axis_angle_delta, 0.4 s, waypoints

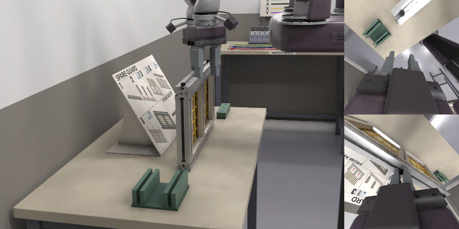R 380 3 273, 0 -1 -100, -71 70 0, 12. L 303 264 308, 0 0 -100, -73 -68 0, 40. Base. Camera 99 1432 537, 24 -93 -28, -97 -24 -3

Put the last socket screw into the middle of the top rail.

right position: 0.0 0.0 -0.1; rotation: 0.00 0.00 1.00 24.3; gripper: 2.7
left position: 0.0 0.0 0.0; rotation: -0.47 -0.45 -0.76 0.1
base: 0.0 0.0 0.0
